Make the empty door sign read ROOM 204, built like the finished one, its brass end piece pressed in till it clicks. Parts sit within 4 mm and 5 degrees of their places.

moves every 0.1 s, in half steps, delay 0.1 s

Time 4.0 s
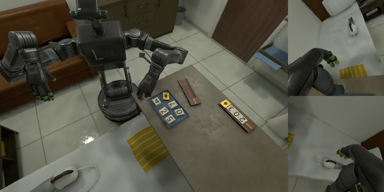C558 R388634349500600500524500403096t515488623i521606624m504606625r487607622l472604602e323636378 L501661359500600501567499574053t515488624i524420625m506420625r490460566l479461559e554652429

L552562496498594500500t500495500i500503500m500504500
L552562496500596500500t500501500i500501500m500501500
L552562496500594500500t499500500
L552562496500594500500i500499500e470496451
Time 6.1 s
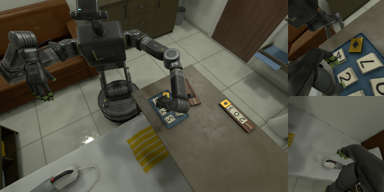C558 R388634349500600500524500403096t515488623i521606624m504606625r487607622l472604602e323636378 L530695357500600500558500419048t515485624i524422625m506422625r490460566l479461559e539642409

hold
hold
L502510498500498500500
L504522494
L504530494
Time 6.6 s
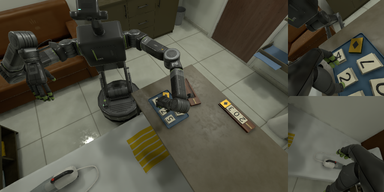C558 R388634349500600500524500403096t515488623i521606624m504606625r487607622l472604602e323636378 L530696357500600500559500419048t515485624i524422625m506422625r490460566l479461559e539642409

L504530496
L502526500
L500522502
L500514502
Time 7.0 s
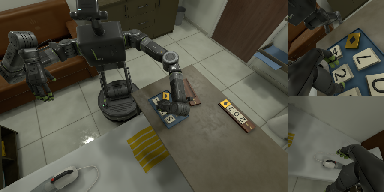C558 R388634349500600500524500403096t515488623i521606624m504606625r487607622l472604602e323636378 L531702355500600501559501419048t515485624i524422625m506422625r490460566l479461559e537646408

L500510502
hold
hold
hold
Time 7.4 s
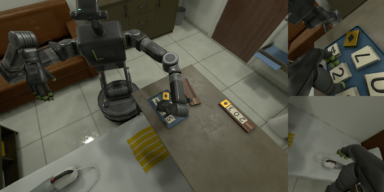C558 R388634349500600500524500403096t515488623i521606624m504606625r487607622l472604602e323636378 L531705355500600500559500419048t515485624i524422625m506422625r490460566l479461559e537647408

Lt500497500i500503500m500503500
Lt500495500i500505500m500505500
Lt500495500i500505500m500505500
Lt500499500i500505500m500505500
Lt500497500i500501500m500501500
Lt501491499i499503500m500503499r500499498l500500498
